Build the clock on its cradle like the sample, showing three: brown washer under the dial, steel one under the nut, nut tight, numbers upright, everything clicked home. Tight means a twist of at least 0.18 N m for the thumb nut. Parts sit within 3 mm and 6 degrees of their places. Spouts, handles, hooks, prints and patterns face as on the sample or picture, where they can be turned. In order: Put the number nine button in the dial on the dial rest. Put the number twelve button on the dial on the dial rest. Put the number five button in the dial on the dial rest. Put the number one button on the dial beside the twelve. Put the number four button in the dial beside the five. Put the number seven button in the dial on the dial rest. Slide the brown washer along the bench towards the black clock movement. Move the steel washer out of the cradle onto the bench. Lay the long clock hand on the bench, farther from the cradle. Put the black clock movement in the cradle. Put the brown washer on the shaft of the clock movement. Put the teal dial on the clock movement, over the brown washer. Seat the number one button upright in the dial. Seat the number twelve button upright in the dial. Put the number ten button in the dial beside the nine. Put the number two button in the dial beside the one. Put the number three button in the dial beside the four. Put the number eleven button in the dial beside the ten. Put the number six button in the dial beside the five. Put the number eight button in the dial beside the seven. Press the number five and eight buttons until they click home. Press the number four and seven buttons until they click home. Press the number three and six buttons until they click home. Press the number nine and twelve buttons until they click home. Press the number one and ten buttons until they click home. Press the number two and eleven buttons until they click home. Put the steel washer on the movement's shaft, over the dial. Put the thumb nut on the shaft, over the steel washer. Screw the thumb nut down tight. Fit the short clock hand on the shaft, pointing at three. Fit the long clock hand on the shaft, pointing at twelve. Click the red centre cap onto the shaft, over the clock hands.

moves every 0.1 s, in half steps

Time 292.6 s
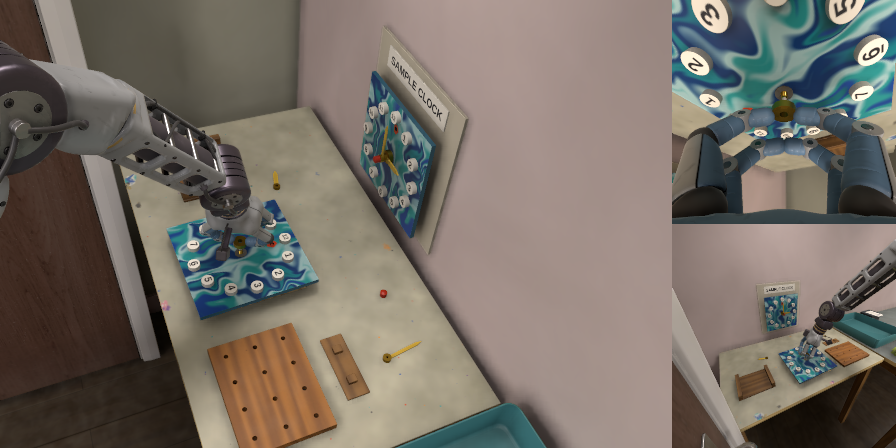C546 R479713444506591540401501511018t519483631i518518631m482506630r482494630e433588368

R500512500
R500512500
R500512500
R500510500
R500510500
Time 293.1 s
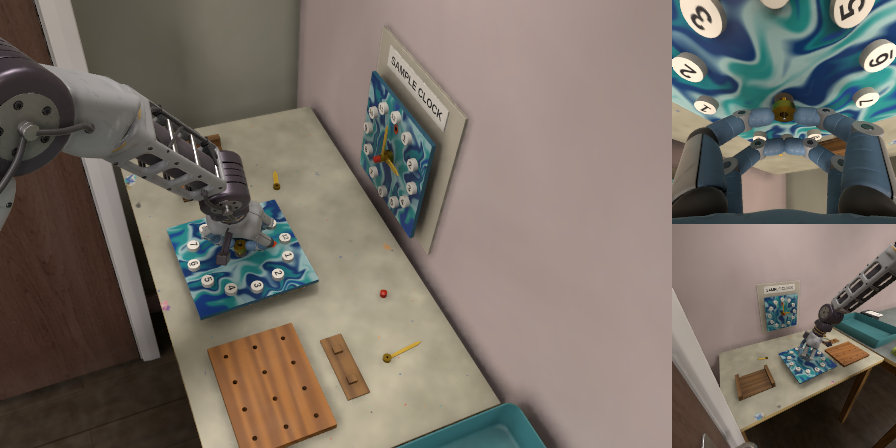C546 R479716444506591540401501511018t519483631i518518631m482506630r482494630e434589370

R500510500
R500512500
R500510500
hold
R500500500
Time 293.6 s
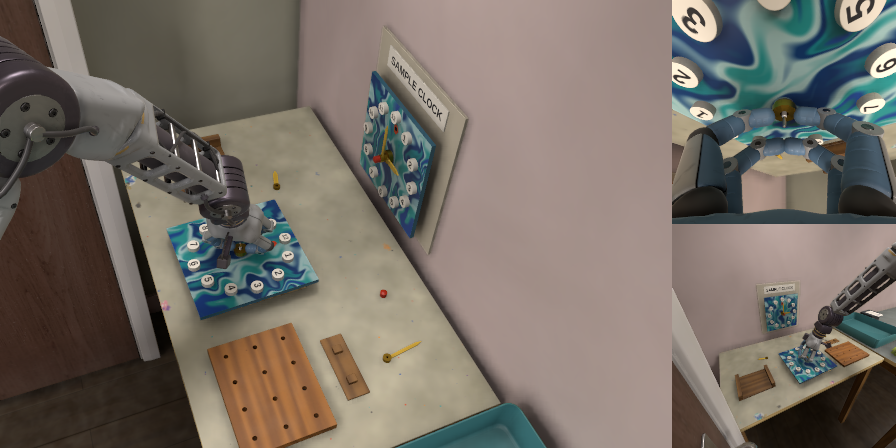C546 R479718444506591540401501511018t519484630i518518631m482506630r482494630e434590371

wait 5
Rt500504498i500493497m500495497r500505497
Rt500501499i500498499m500498499r500502499
Rt500499500i500501500m500501500r500499500
hold
Rt500499500i500501500m500501500r500499500
Rt500498500i500501500m500501500r500499500
Rt500496500i500504500m500503500r500497500
Rt500493500i500508499m500509500r500491500
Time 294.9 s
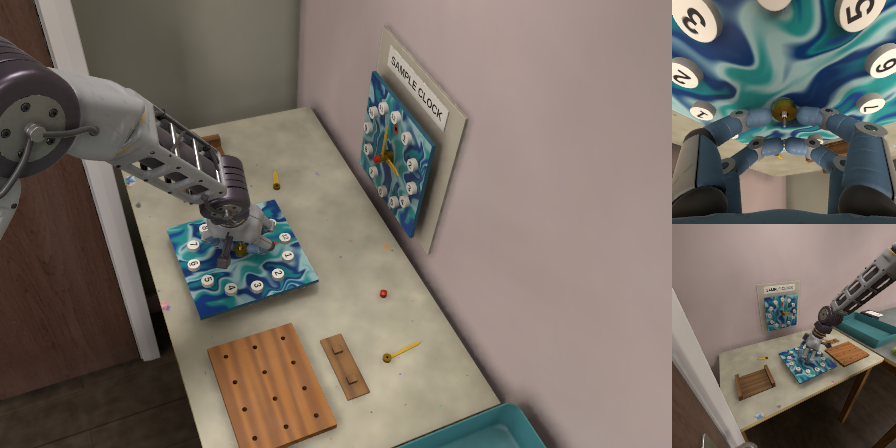C546 R479718444506591540401501511025t519480630i518521631m482509630r482491630e434590370

Rt500493501i500509499m500515500r500485500
Rt500496500i500505499
Rt500499500i500501500
Rt500501500i500498500
Ri500497500
Ri500497500
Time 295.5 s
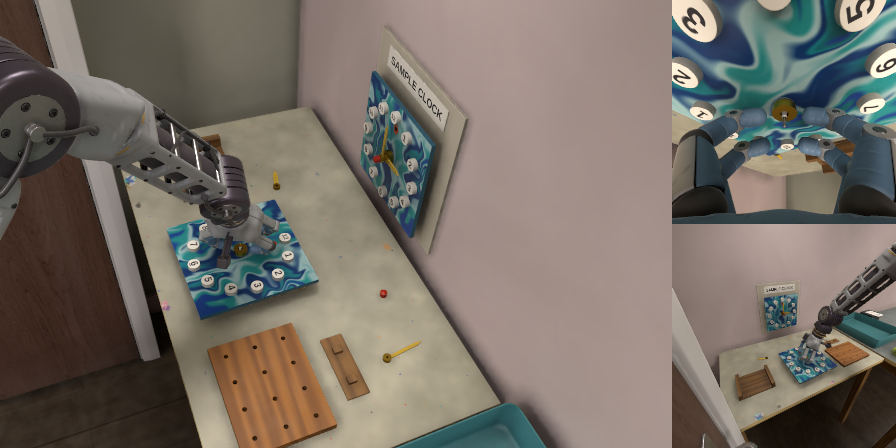C546 R479718444506591540401501511034t519476630i518526630m482523630r482477630e434590370

Ri500497500m500501500
hold
R498500499497500501500
R497502501484500503500
R497506503472498503500
R499510504463498505500
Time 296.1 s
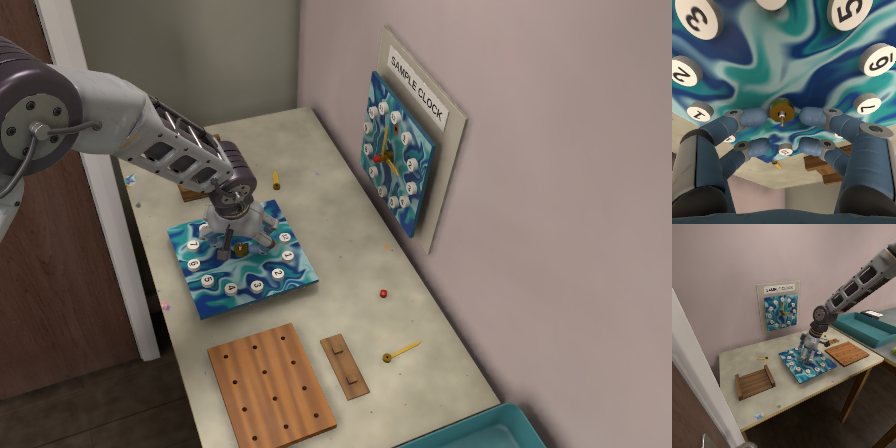C546 R478719444504596529401501511031t519476631i518523630m482524630r482477630e434592373

R500510500460500506500
R499510502460500506500
R499510502461500504500
R499508502474500502500
hold
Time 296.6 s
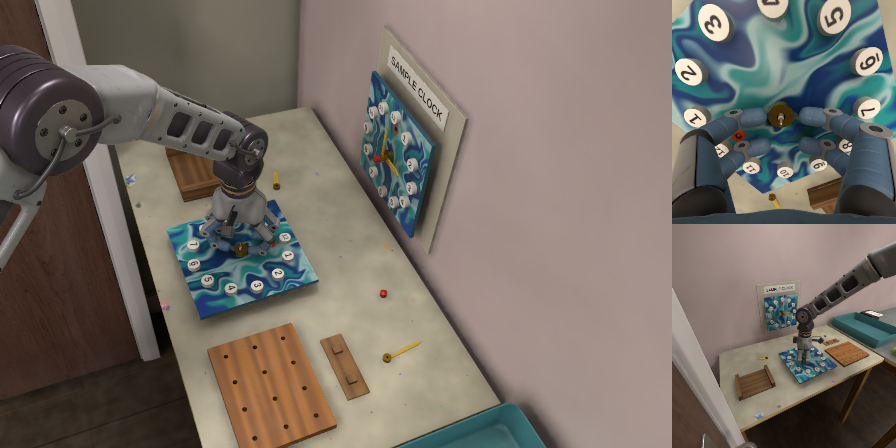C546 R478721444500600501401500511031t519476631i518523630m482524630r482477630e435601382

R501500498498500499500
Rt500501500i500499500m500499500r500501500
R500500500t500505500i500496500m500495500r500505500
hold
Rt500504500i500496500m500495500r500505500
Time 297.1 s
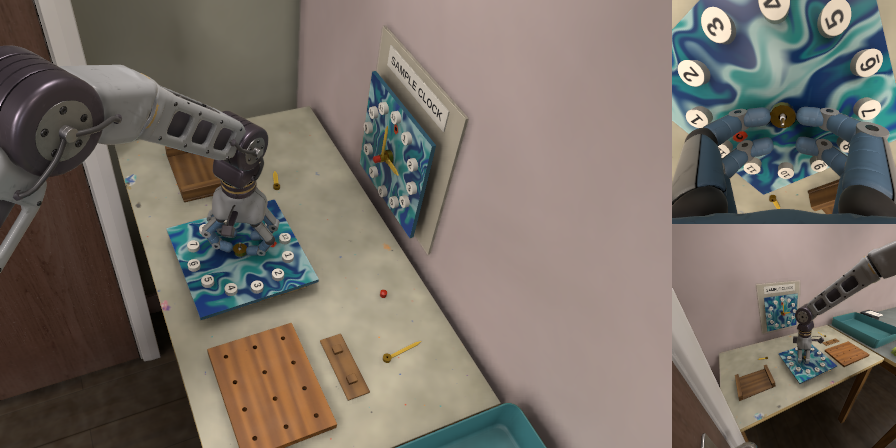C546 R478721444500600500401500511024t519480631i518520630m482520630r482481630e435601382

Rt500503500i500496500m500495500r500505500
Rt500497500i500496500m500495500r500505500
Ri500501500m500495500r500505500
Ri500501500m500495500r500505500
Rm500495500r500505500
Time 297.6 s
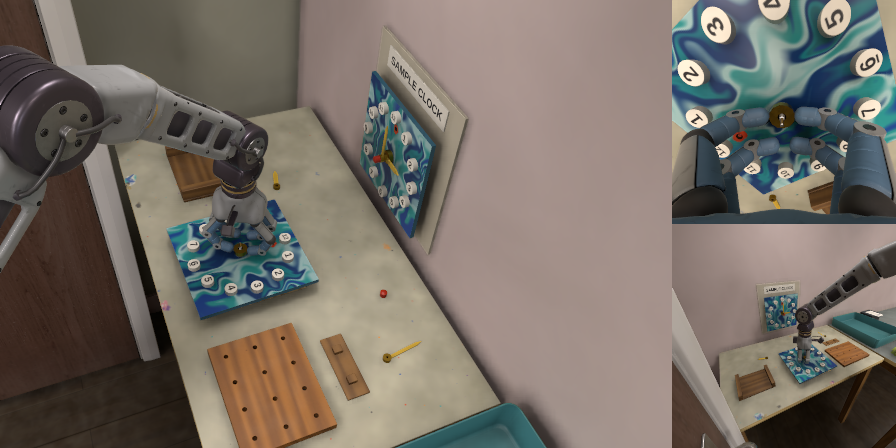C546 R478721444500600500401500511025t519478631i518519630m482513630r482488630e435601382

Rm500495500r500505500
Rm500495500r500505500
Rm500495500r500505500
Rm500495500r500505500
Rt500505499i500497499m500498499r500502499
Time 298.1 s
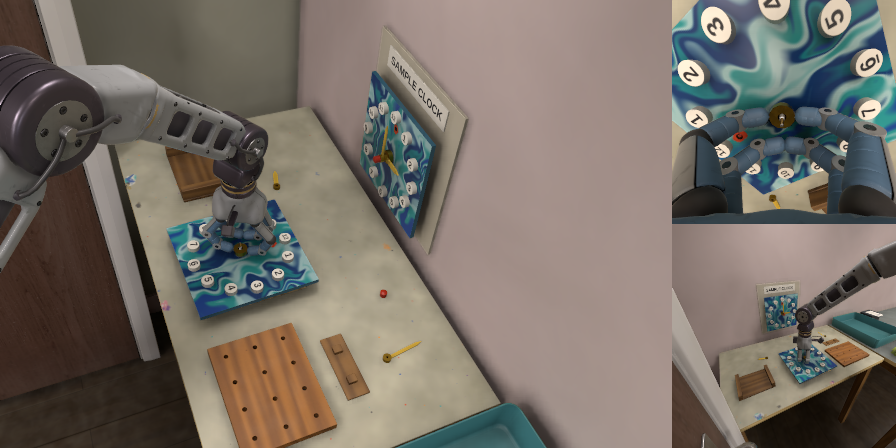C546 R478721444500600500401500511026t519477631i518519630m482507631r482493631e435601382

Rt500508498i500494498m500496497r500505497
Rt500506500i500498500m500497499r500503499
Rt500503500i500499500m500498499r500502499
Rt500504499i500495498m500495498r500505498
Rt500506497i500491496m500492495r500508495
Rm500491495r500509495
Rt500507497i500490496m500490495r500510495
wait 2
R504502499500524500500
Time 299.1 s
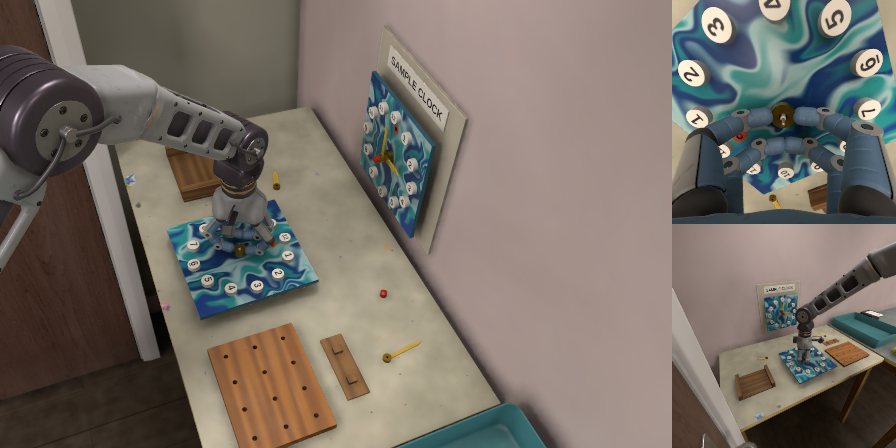C546 R478721444500600500401500511019t519482631i518517630m482506631r482495631e435601382

R508502501500550500500
R511502497499582502500
R514502494499604502500
R514502488500618500500
R513502487498620499500
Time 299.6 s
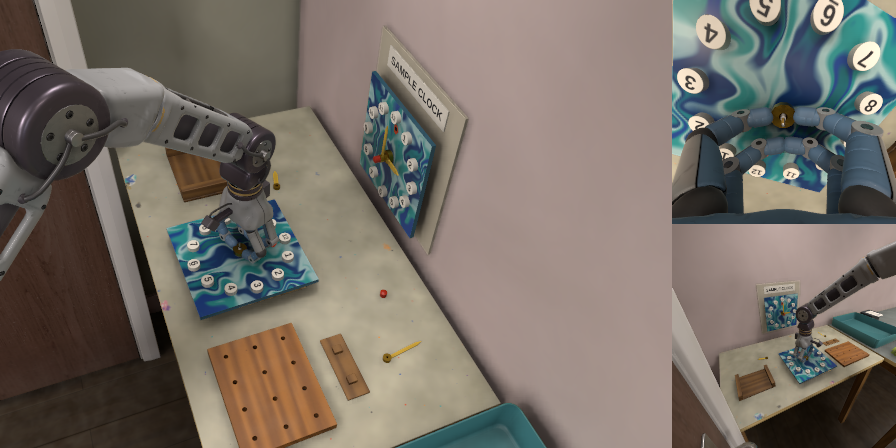C546 R481721442500600500431500573019t519482631i518517630m482506631r482495631e436601381

R509500484498620499500
R506502483500620500500
R502500482500620500500
R499502483500620500500
R495500484500620500500
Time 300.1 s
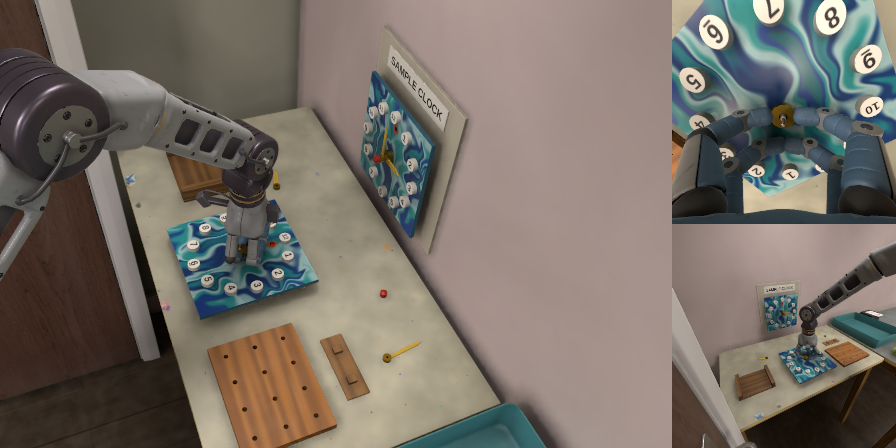C546 R482721438500600500527500596019t519482631i518517630m482506631r482495631e437600379

R492500485500620500500
R490500486500620500500
R487500489497620501500
R483500493497620501500
R482502496500620500500
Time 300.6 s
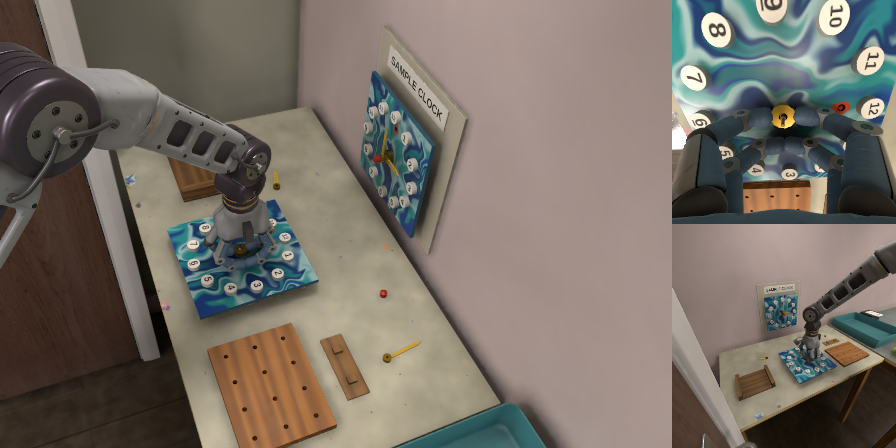C546 R479721435499600500596501527019t519482631i518517630m482506631r482495631e435597378

R482500498500620500500
R482500503500622500500
R483500507497622501500
R484500510498620499500
R487502513500620500500
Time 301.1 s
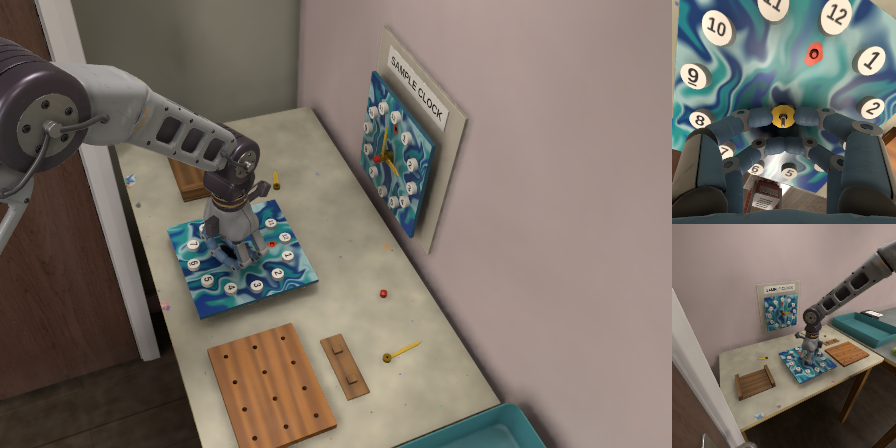C546 R475721436500600500579500438019t519482631i518517630m482506631r482495631e433596378

R491500514500620500500
R494502517499620502500
R496500518499616502500
R499500515500598500500
R501500511498572499500t500506497i500493497m500493496r500507496
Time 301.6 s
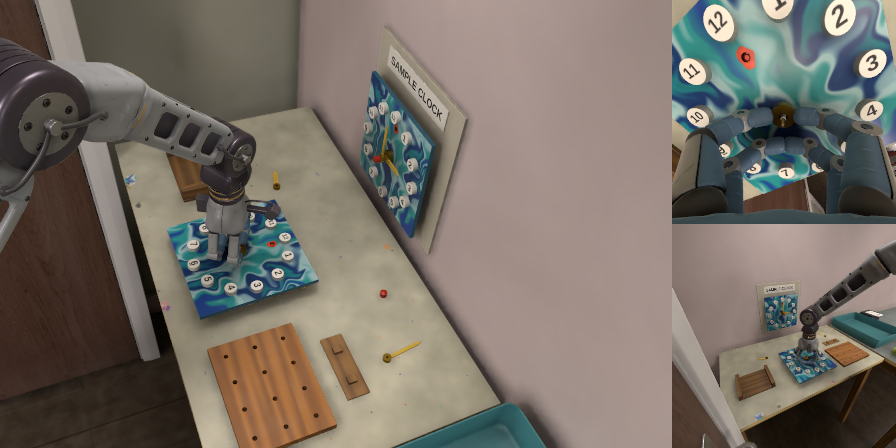C546 R473721440500600500483500401019t519482631i518517630m482506631r482495631e432597380

R502502507500540500500t500502499i500498499m500497499r500503499
R501502503500516500500t500499500i500499500m500501500r500499500
R501500498i500501500
Rt500499500
Rt500499500i500501500m500501500r500499500
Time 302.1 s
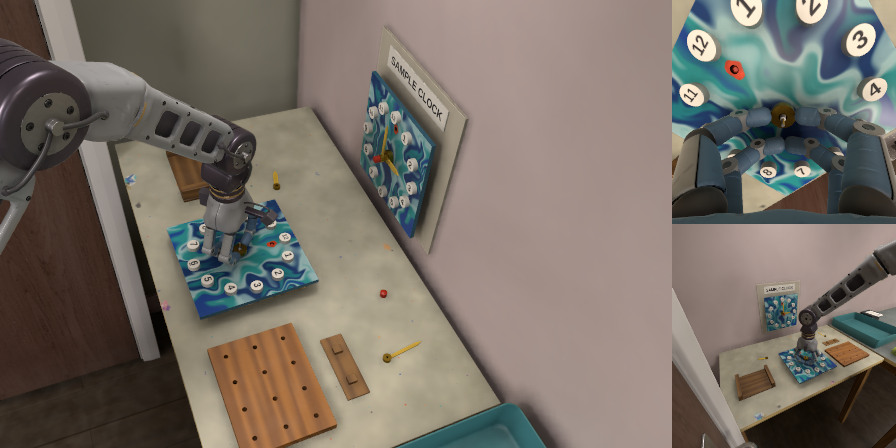C546 R474721441500600500466500406022t519481631i518519631m482507631r482493632e432598381

Rt500497500i500503500m500503500r500497500
Rt500494499i500507499m500508499r500492499
Rt500492500i500509500m500514499r500486499
Rt500497500i500506500m500513500r500487500
Rt500501500i500502500m500509500r500491500
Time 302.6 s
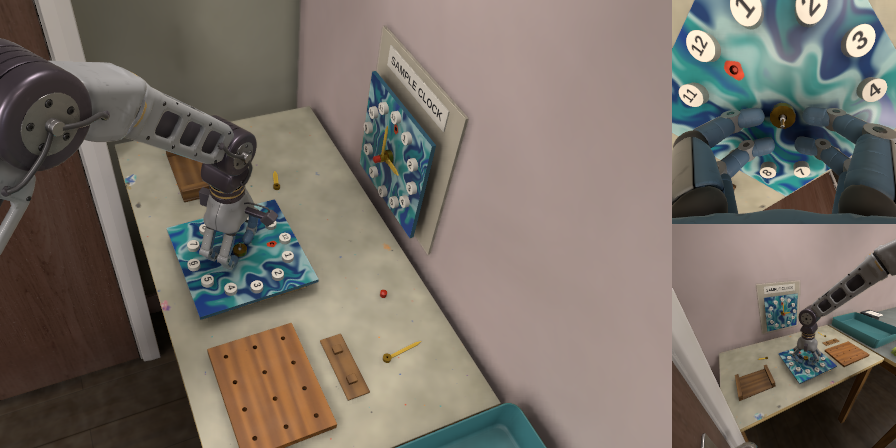C546 R474721441500600500466500406037t519473631i518527631m482519631r482481631e432598381

Rt500503500i500499500m500504500
Rt500503500i500498500
Ri500497500
Ri500497500
hold
R500500500500496500500
R499502497500476500500
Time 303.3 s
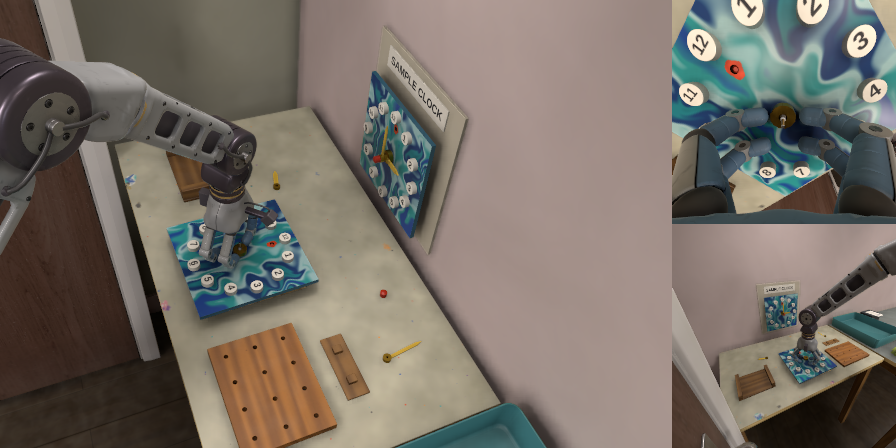C546 R474721441500600500468500405030t519477631i518523630m482523631r482477631e432598381

R498504493500448500500
R499502485500414500500
R502500482500390500500
R506498481502376501500
R509500484502372501500
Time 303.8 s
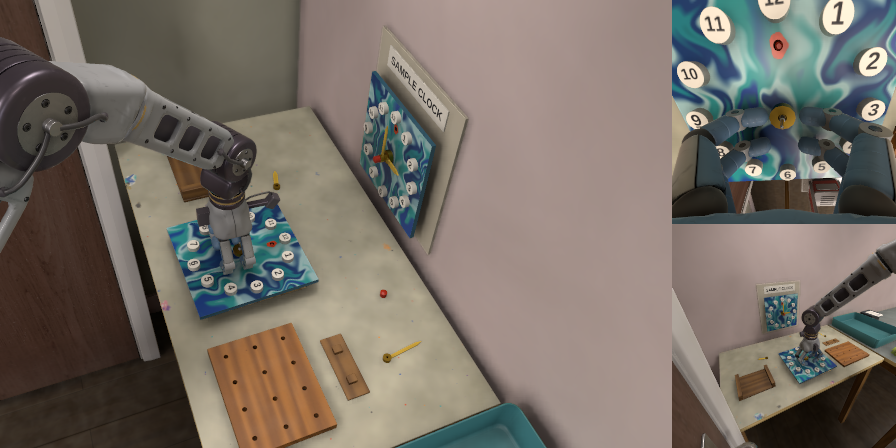C546 R474721437500600500549500413030t519477631i518523630m482523631r482477631e433597379

R513500485500370500500
R516500488501370498500
R520500492500372500500
R520500496502372501500
R518502502500370500500
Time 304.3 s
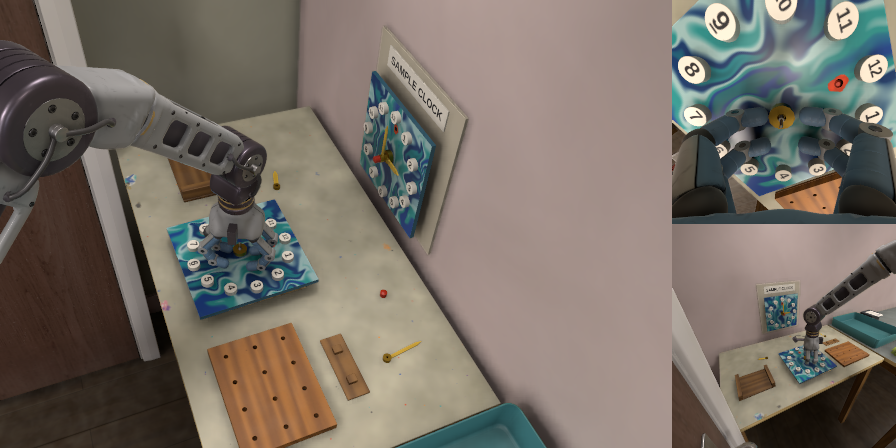C546 R478721435500600500600500505030t519477631i518523630m482523631r482477631e435597378

R517500506500370500500
R518500510500372500500
R517500514502372501500
R512500514502372501500
R507500517502370501500
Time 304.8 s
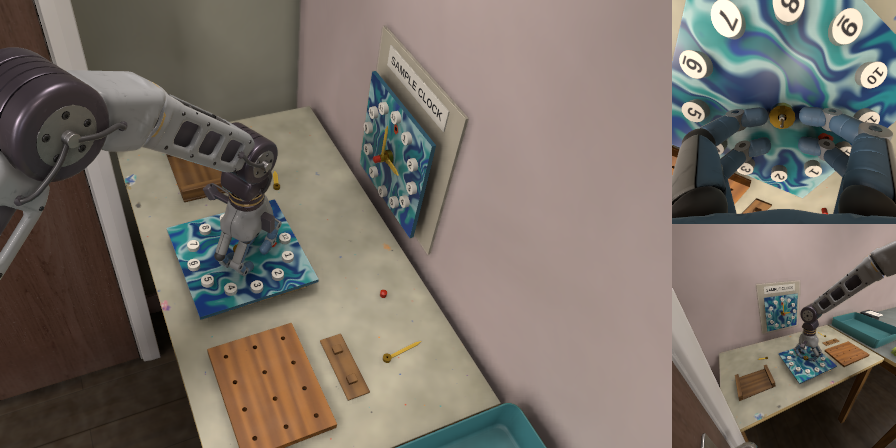C546 R482721437500600500550500586030t519477631i518523630m482523631r482477631e437599379

R505500518501370498500
R500500521501370498500
R494500519500372500500
R490500518500372500500
R487500515502372501500
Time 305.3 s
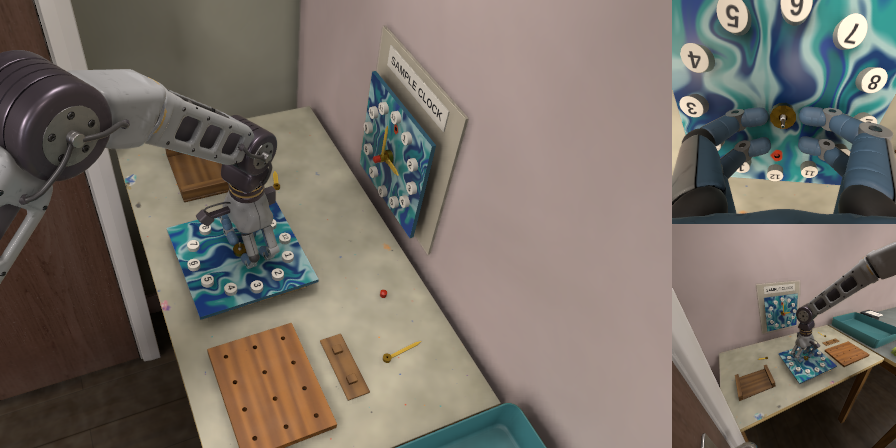C546 R481721442500600500445500584030t519477631i518523630m482523631r482477631e437602381

R484500512502370501500t500501500i500498500m500498500r500502500
R482500509500370500500t500505500i500495500m500495500r500505500
R482500505501372498500m500495500r500505500
R481500500502372501500i500495500m500495500r500505500
R480500496502376501500t500498500i500495500m500495500r500505500
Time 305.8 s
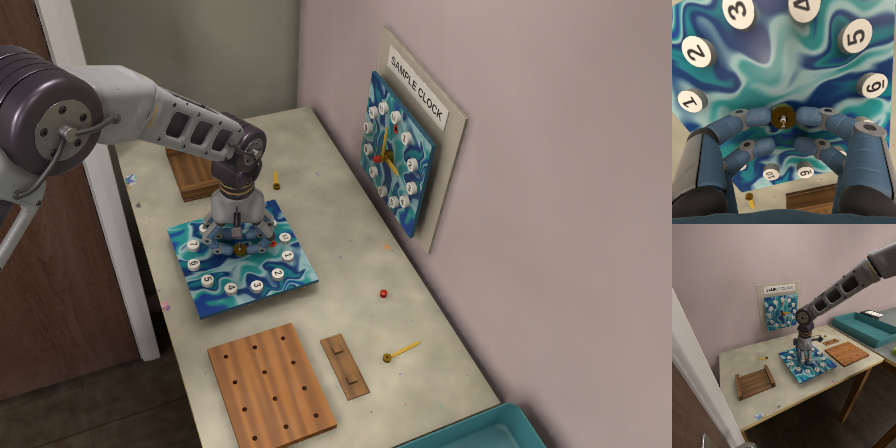C546 R477721444500600500401500488023t519481631i518519631m482518631r482482631e434601382

R485500495500396500500i500500499m500495500r500505500
R489500494501422498500i500501500m500495500r500505500
R497500497500456500500t500500499m500495500r500505500
Rm500495500r500505500
Rm500495500r500505500
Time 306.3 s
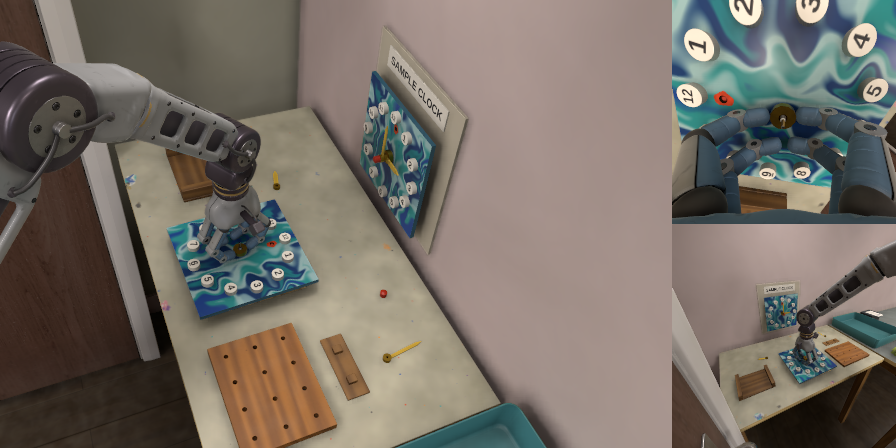C546 R475721443500600500424500436025t519479630i518520631m482510631r482490631e433600382

R500500500m500495500r500505500
Rm500495500r500505500
Rt500504500i500497499m500498499r500502499
Rt500507498i500493497m500495496r500505496
Rt500503500i500497500m500497499r500503499
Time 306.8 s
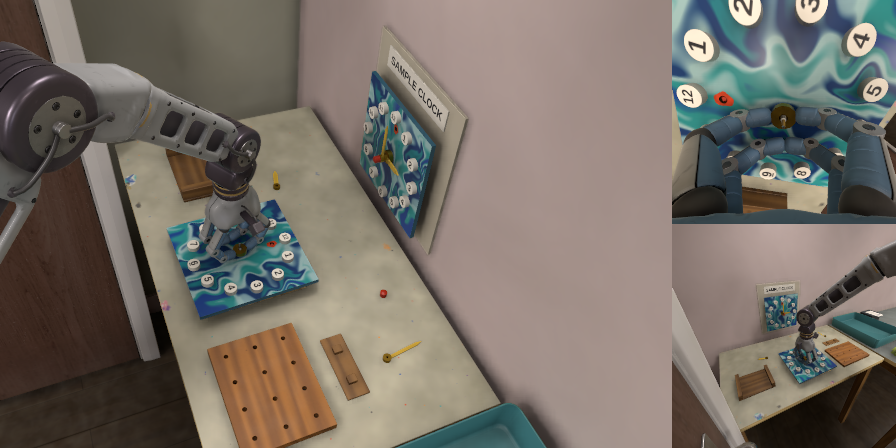C546 R475721443500600500423500436021t519481630i518518631m482506630r482494630e433600382

Rt500503500i500497499m500497499r500504499
Rt500505498i500494497m500494497r500506497
R502500501500512500500t500507496i500491495m500491494r500509494
R503502503500536500500t500507497
R509502505500570500500t500507497i500490496m500490495r500510495
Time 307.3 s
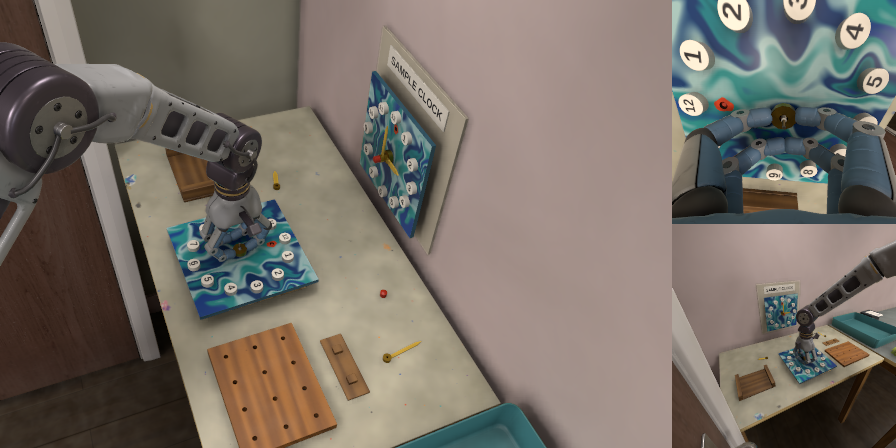C546 R475721443500600500417500444020t519482630i518518630m482506630r482495630e434600382

R513500506500600500500
R518500504500620500500
R519500500498628499500
R520502496497630501500
R517500493500628500500
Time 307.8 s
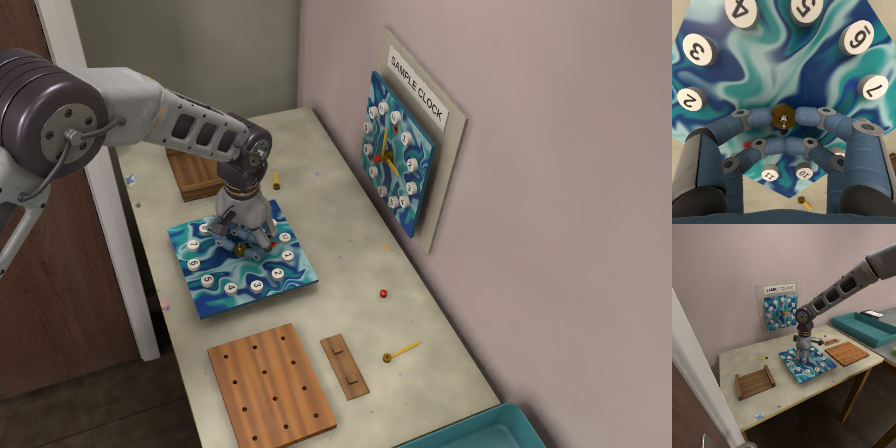C546 R480722443500600499412500548020t519482631i518518630m482506631r482495631e436602382

R516500488500628500500
R513500485500628500500
R509502484499630502500
R506500483500630500500
R502500482498628499500
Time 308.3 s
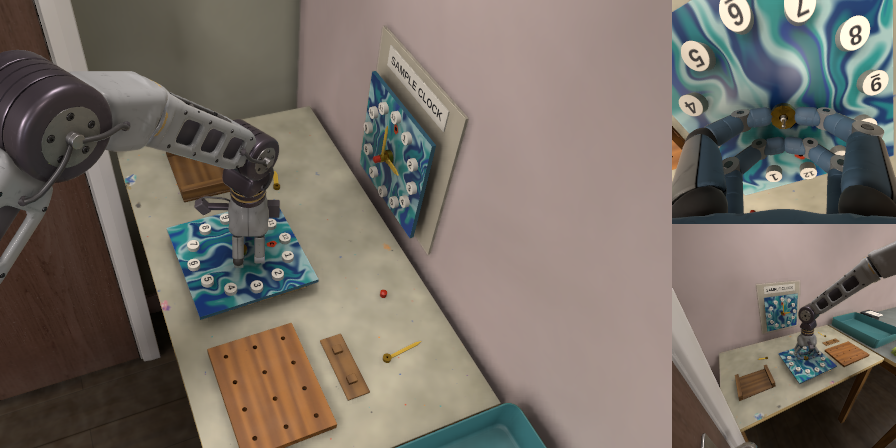C546 R482721439500600500503500600019t519482631i518518631m482506631r482495631e437601380

R498498480498628499500
R493500483500628500500
R490500484500630500500
R485500487500630500500
R484500491499630502500
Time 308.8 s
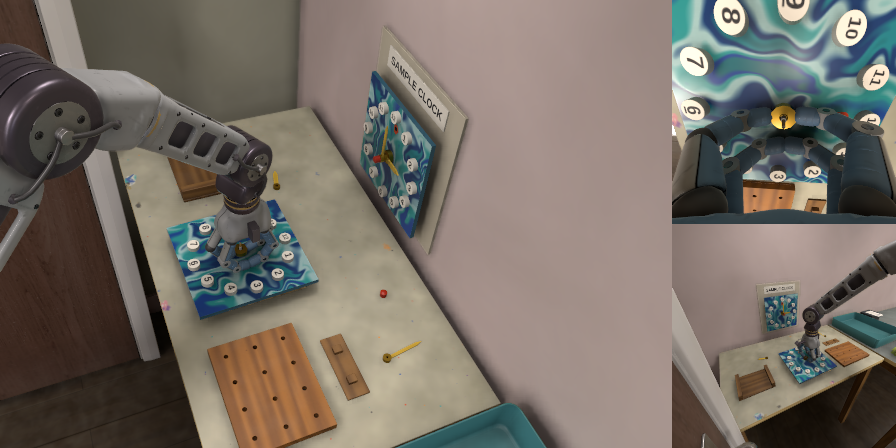C546 R480722435500600500585500552019t519482631i518518631m482506631r482495631e436598378

R481500494499628502500
R482500498497628501500
R480500502498628499500
R481500506498630499500
R484500512500630500500
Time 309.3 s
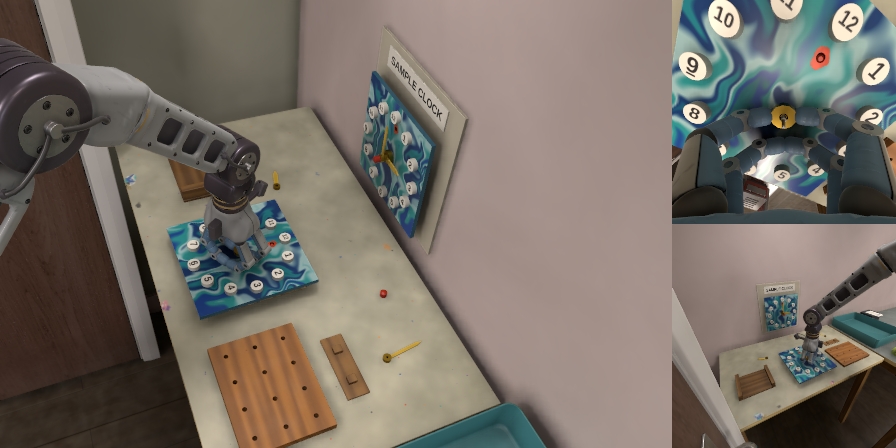C546 R475722436500600500578500438019t519482631i518518631m482506631r482495631e434596378

R487500515500630500500
R491500516500628500500
R494500517499628502500
R497500516499616502500
R500500513500592500500
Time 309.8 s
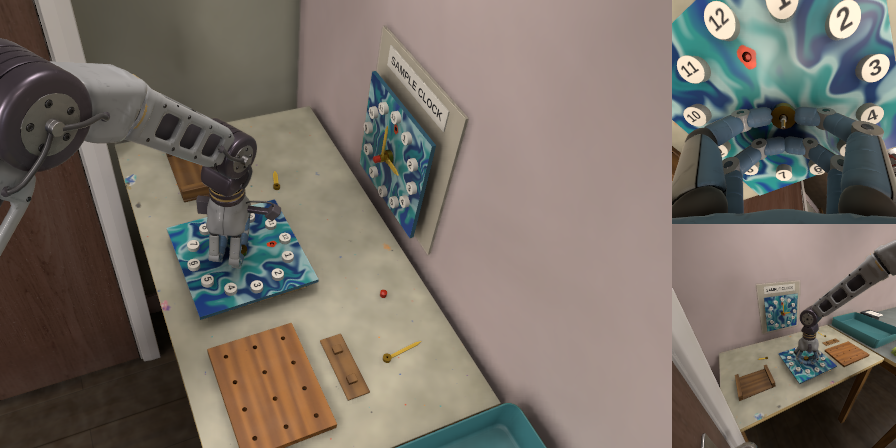C546 R473722440499600500485500401019t519482631i518518631m482506631r482495631e433598380

R499500508498560499500t500504498i500496498m500495497r500505497
R501500504500528500500t500500499i500499500m500499500r500501500
R499500502500508500500t500499500i500501500m500501500r500499500
hold
R500500500t500499500i500501500m500501500r500499500
Ri500501500
Rt500495499i500505499m500505499r500495499
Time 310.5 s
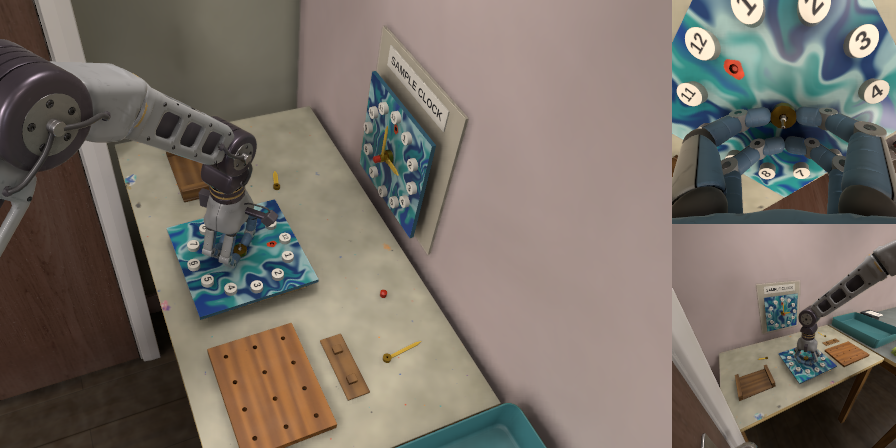C546 R474721441500600500467500406024t519480631i518520631m482508631r482493632e433598381

Rt500492500i500508499m500511499r500489499
Rt500494500m500514500r500485500
Rt500499500i500504500m500511500r500488500
Rt500503500i500500501
Rt500504500i500498501
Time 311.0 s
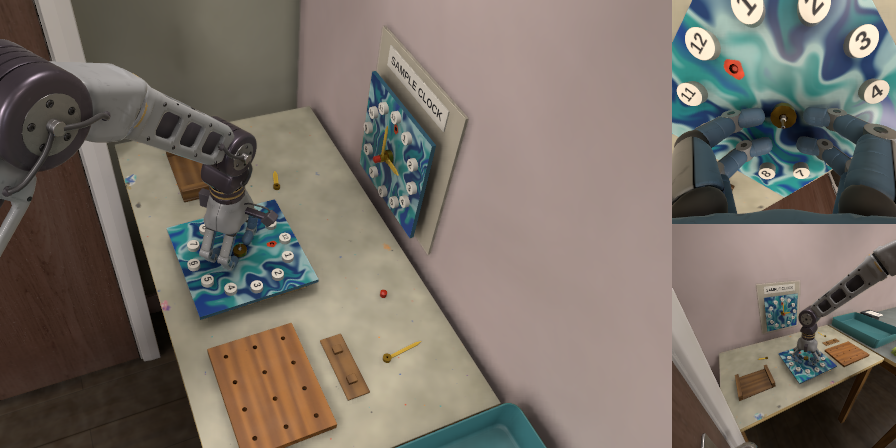C546 R474721441500600500467500406036t519474631i518527631m482522631r482478631e433598381

Ri500497500
Ri500497500
hold
hold
R499500497500488500500
R498500493500464500500
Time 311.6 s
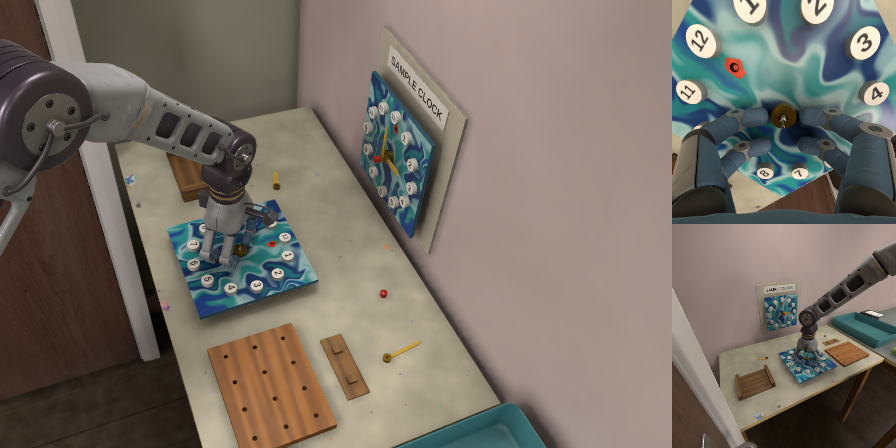C546 R473721440500600500472500404030t519477631i518524631m482523631r482477631e433598381

R499500489500430500500
R501500485500400500500
R504500482502380501500
R508498482502372501500
R512500483500372500500
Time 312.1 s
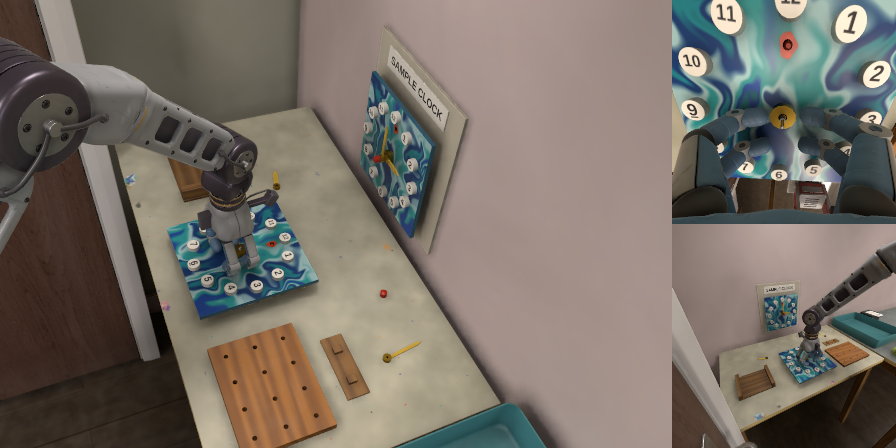C546 R474721436500600500560500420030t519477631i518524631m482523631r482477631e433597379

R514500488501372498500
R518500491500372500500
R521500494502370501500
R521500500502370501500
R518500504502370501500
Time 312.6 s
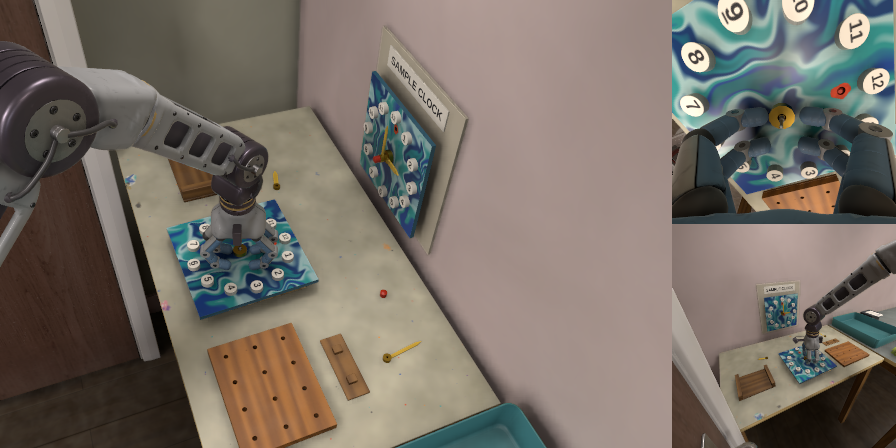C546 R479721435500600500598500518030t519477631i518524631m482523631r482477631e435597378

R517500507501372498500
R518500510501372498500
R515500513500372500500
R512502516500370500500
R504500520500370500500
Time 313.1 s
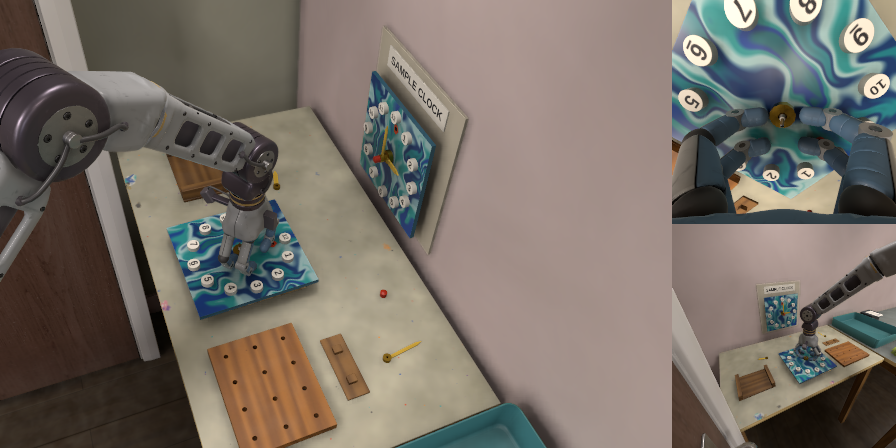C546 R482722438500600500528500596030t519477631i518523631m482523631r482477631e437600379

R500500521502372501500
R498500520502372501500
R494500517502372501500
R488500517501370498500
R485500514501370498500
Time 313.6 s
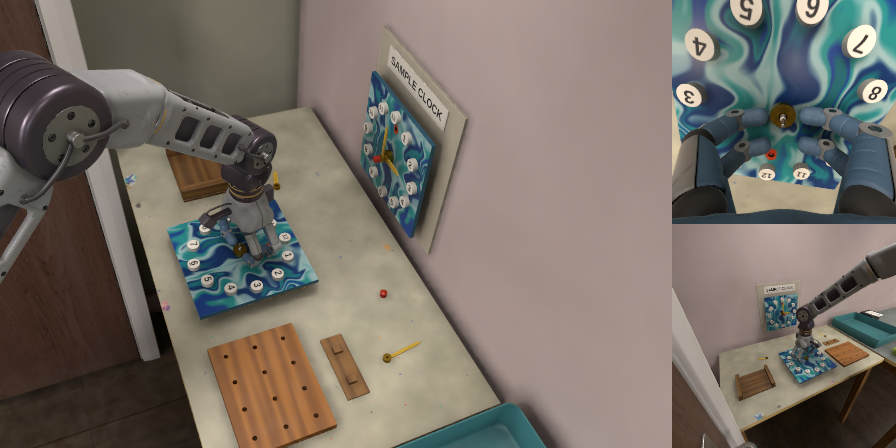C546 R481722443500600500427500568030t519477631i518523631m482523631r482477631e437602382

R482500511500370500500t500503500i500496500m500496500r500504500
R482500505500372500500t500504500i500495500m500495500r500505500
R480500502502372501500t500504500i500495500m500495500r500505500
R480500498502372501500t500503500i500495500m500495500r500505500
R483500494500384500500t500498500i500498500m500495500r500505500
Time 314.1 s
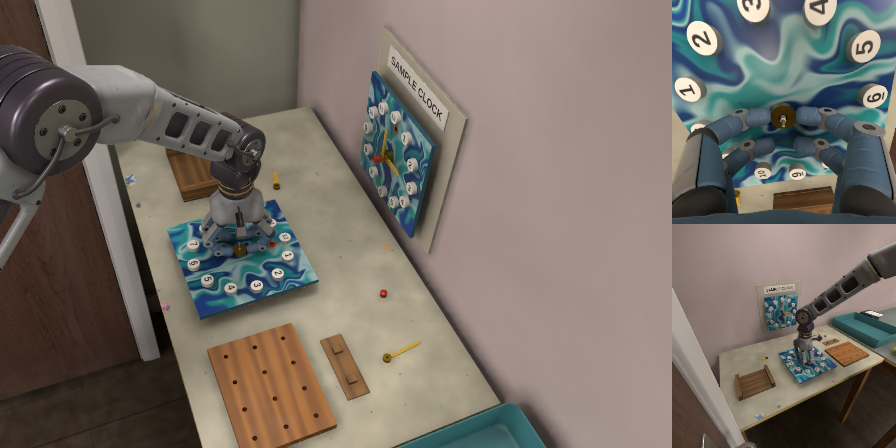C546 R476721443500600500406500466022t519481631i518519631m482517631r482483631e434601382

R487500494501408498500i500500499m500495500r500505500
R494500494500440500500i500500499m500495500r500505500
R497500497500472500500m500495500r500505500
Rm500495500r500505500
Rm500495500r500505500
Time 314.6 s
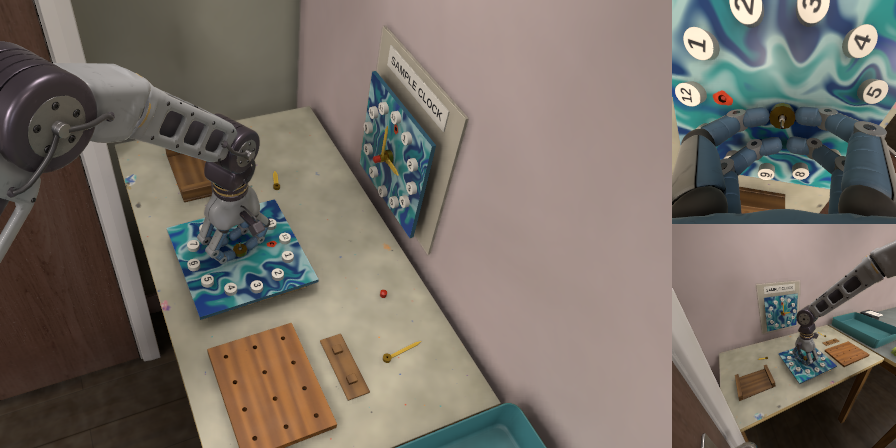C546 R475722442500600500424500435025t519478631i518519631m482509631r482490631e433600382

Rm500495500r500505500
Rt500503499m500499499r500501499
Rt500506498i500495498m500497497r500503497
Rt500508498i500492497m500494496r500506496
Rt500508497i500490496m500492496r500508496
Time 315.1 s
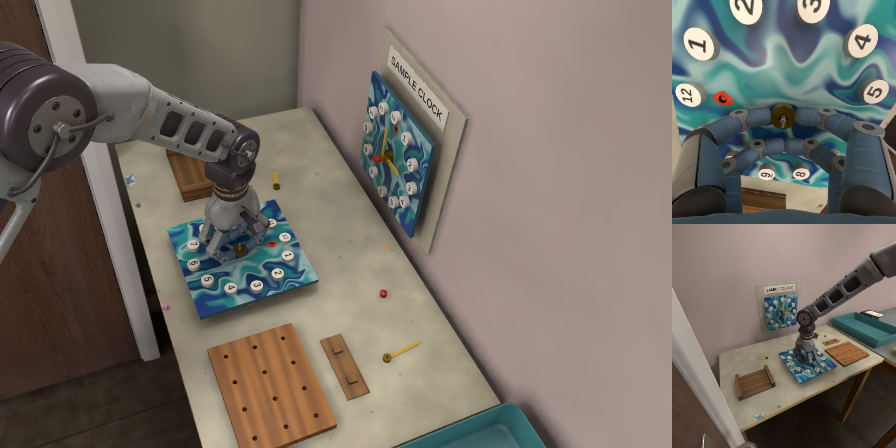C546 R475722443500600500424500435021t519481631i518518630m482506629r482494629e433600382

hold
R500500500500504500500
R503498503500524500500
R507498504500552500500
R513498506500586500500
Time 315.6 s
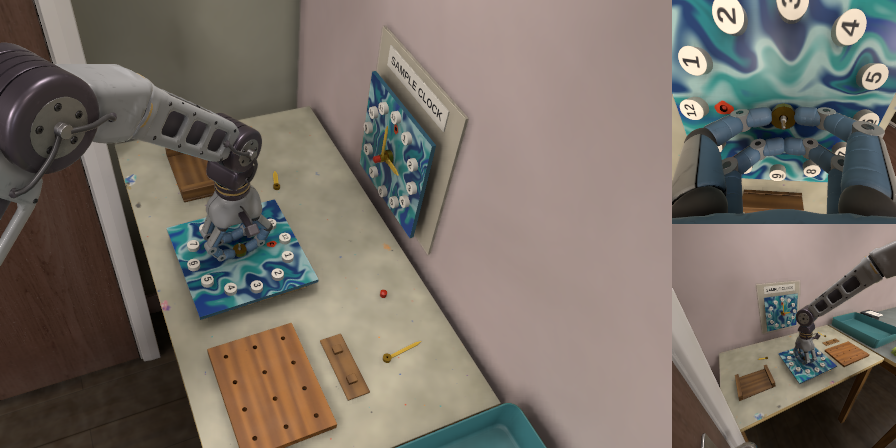C546 R475721443500600500415500448020t519481631i518518631m482506630r482494630e434600382

R517498507500612500500
R520500504500624500500t500505498i500494497m500496498r500504498
R519498500500628500500t500505497i500492496m500495497r500505497
R518498495500628500500t500506497r500506497
R518500491497630501500i500490496m500494496r500507496
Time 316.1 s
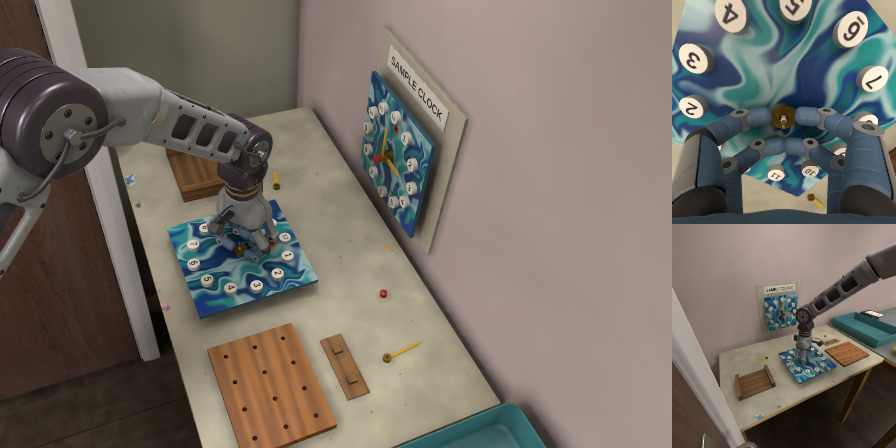C546 R480721443500600500411500546021t519482631i518518631m482506630r482494630e436602382

R515500486497630501500
R511498485500630500500
R507498483500628500500
R504498480500628500500
R500500481497628501500
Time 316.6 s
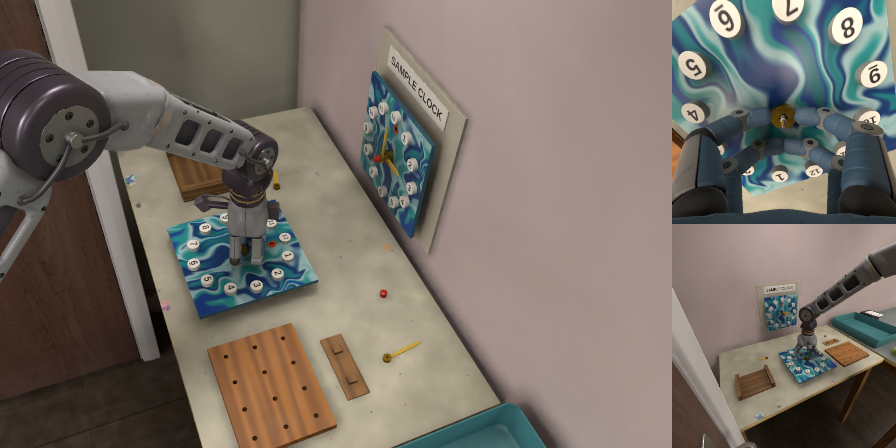C546 R482721439500600500502500600020t519481631i518518631m482506629r482494630e437600380

R496498480498630499500
R493498483500630500500
R488498486500630500500i500493496m500495497r500505497
R485500489499628502500i500491495m500494496r500506496
R482498492499628502500
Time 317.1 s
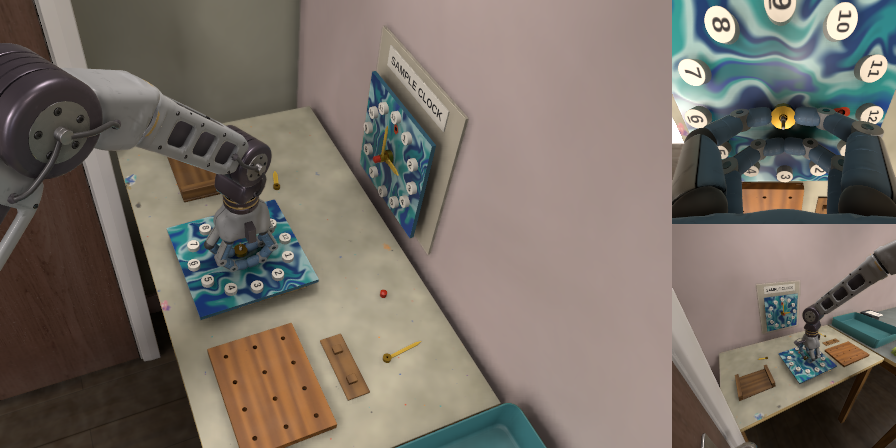C546 R479722435500600500594500533020t519481631i518518631m482506629r482494630e436598378

R480498496500630500500
R481498500500630500500
R482498505500628500500
R483498507499628502500
R484498512499630502500
